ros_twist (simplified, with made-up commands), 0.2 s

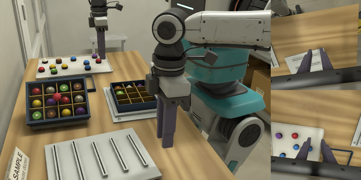R 354 -305 75, 0 1 -100, 15 99 1, 37. L 385 339 87, 0 0 -100, 16 99 0, 28. Base. Camera 647 807 475, -33 -83 -45, -93 37 0

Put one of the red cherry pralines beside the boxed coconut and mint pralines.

right_twist: {linear: {x: -0.013, y: -0.219, z: -0.016}, angular: {x: 0.00, y: 0.00, z: 0.00}}
right_gripper: {position: 0.037}
left_twist: {linear: {x: 0.000, y: 0.000, z: 0.000}, angular: {x: 0.00, y: 0.00, z: 0.00}}
left_gripper: {position: 0.028}
cmd_vel: {linear: {x: 0.000, y: 0.000}, angular: {z: 0.00}}
